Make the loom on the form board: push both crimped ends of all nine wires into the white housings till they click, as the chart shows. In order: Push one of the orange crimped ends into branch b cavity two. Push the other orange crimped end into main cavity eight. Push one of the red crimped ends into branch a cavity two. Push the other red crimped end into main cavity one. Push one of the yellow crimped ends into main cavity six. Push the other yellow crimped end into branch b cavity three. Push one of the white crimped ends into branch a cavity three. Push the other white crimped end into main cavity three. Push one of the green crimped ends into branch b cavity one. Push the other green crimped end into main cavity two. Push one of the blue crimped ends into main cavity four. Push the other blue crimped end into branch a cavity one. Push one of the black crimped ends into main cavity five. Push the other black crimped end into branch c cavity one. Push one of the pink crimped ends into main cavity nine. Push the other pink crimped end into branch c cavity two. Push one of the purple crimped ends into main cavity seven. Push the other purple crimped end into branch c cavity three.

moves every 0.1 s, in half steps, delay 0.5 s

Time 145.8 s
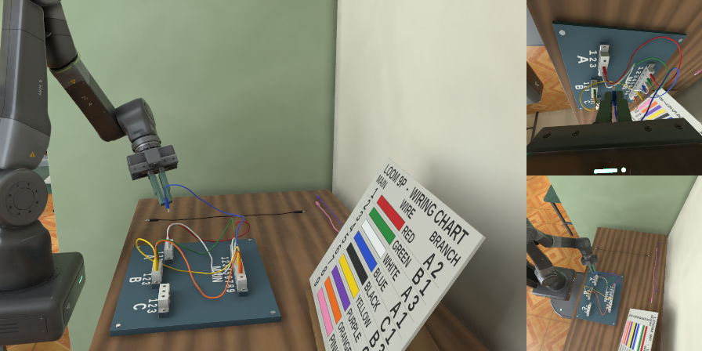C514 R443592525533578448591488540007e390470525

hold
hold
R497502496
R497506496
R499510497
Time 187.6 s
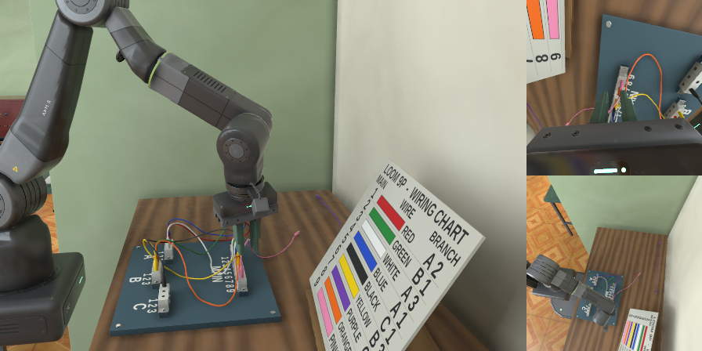C514 R492593477503598520413513453019e422476486

R518500558470442479500
R520502559472442480500
R519502561475442479500
R520504563478440481500
R523504567483438480500
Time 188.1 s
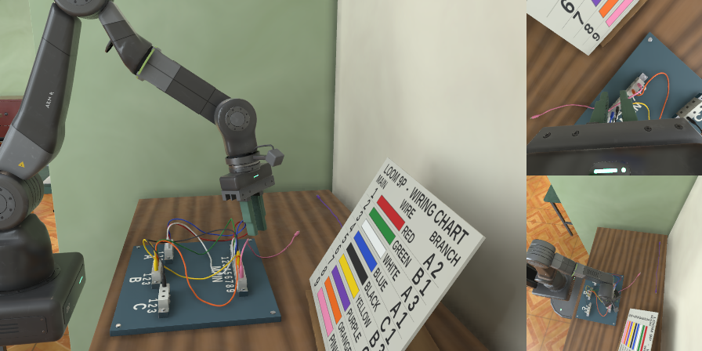C514 R497590490522597492448504415019e415472499

R526504575490438480500
R529504587500438478500
R536506609520444477500
R542508625537452478500
R546512625539452479500
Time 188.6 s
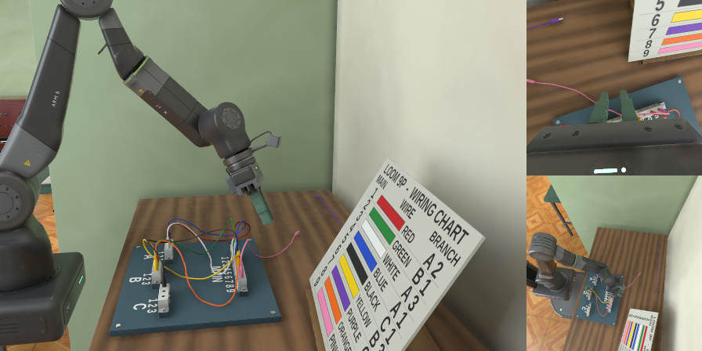C514 R503591508546588490503487401019e414473506

R544524615531446482500
R539548594520444487500
R529570572508446493500
R521570548503458495500
R515554528502472496500
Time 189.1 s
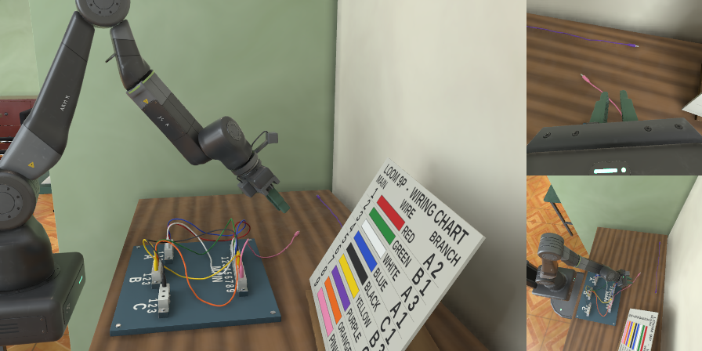C514 R513594539559574532550498413019e424479510

R508528511503486499500
hold
R501498498
hold
hold
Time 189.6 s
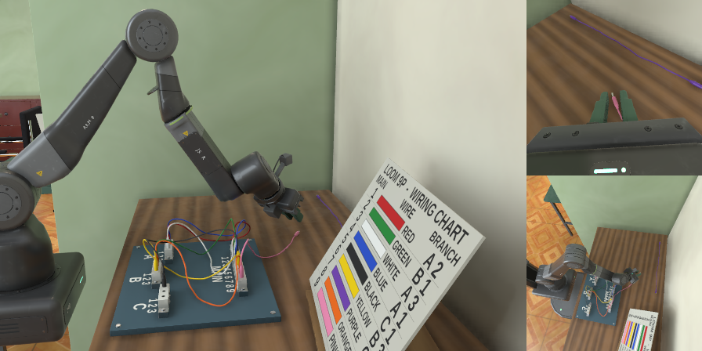C514 R521609558543567560582500442019e445496512

hold
R499498497
R500498496
hold
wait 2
R498510499
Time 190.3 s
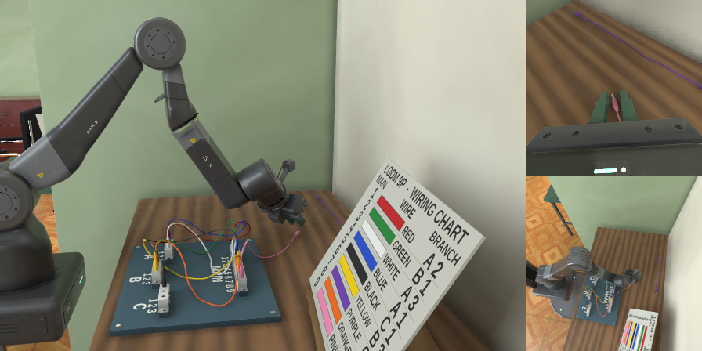C514 R521611558542567562583500444019e446497512

R499524497498498499500
R499528497
R496524498
R496516498
R498510499
R498504499
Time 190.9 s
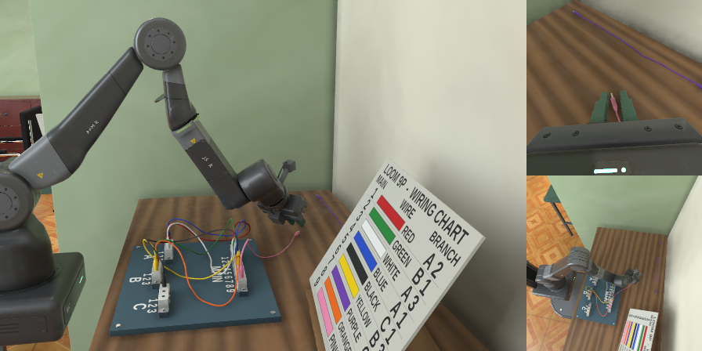C514 R521612558542567562583500444019e447499512

hold
hold
R498498499500500500481
hold
hold
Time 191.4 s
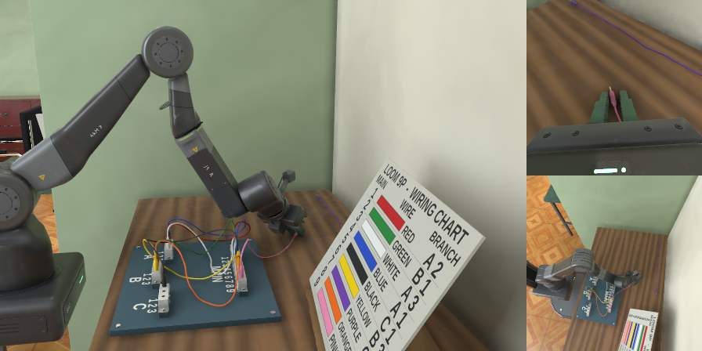C514 R521618557541567562583500444019e450501513

hold
hold
hold
hold
hold
R489474486500506500500
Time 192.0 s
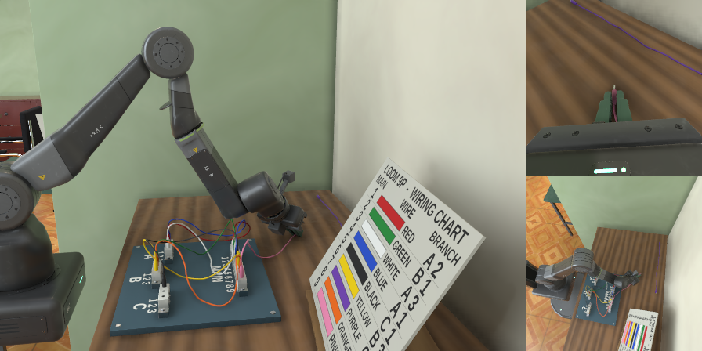C514 R521618557541567562583500444007e450501513

R480446472498514499500
R470428461496524500500
R465422454495532502500
R461416448495534502500
R458414444493534501500
R457410441487530498500
R455408438482524496500
R450406433478520494500
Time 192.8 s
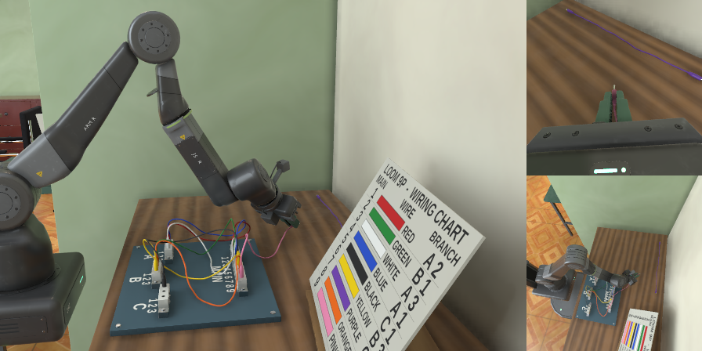C514 R517606551549568554575499434007e436488511

R446406429478520496500
R441410420479526498500
R437416411482532500500
R437424409497544505500
R438432412514554511500
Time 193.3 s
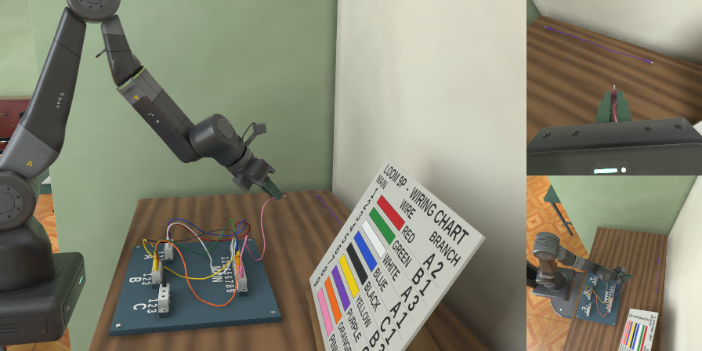C514 R505581535563571532554489417007e406469505

R441440416526556515500
R445444422531556518500
R447458425535554519500
R448474428536552522500
R452494430536550526500
